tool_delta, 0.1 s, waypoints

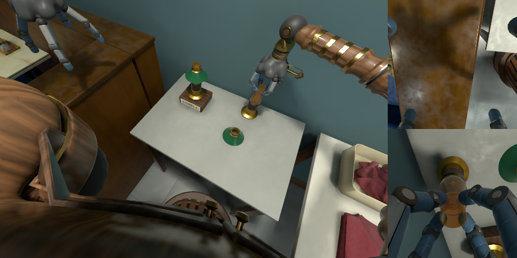R 341 570 568, 0 100 0, -100 0 -3, 31, tips 0 -24 179, 26 0 178, 0 27 178, -25 0 178. L -453 328 550, -6 99 12, 95 2 30, 195, tips 0 110 179, 110 0 179, 0 -110 179, -110 0 179. Camera 1593, 0 86 50, 100 0 0

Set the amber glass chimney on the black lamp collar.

R500500501500499499493t500501499i499500499m500498499r502500499 L500500500500500500500
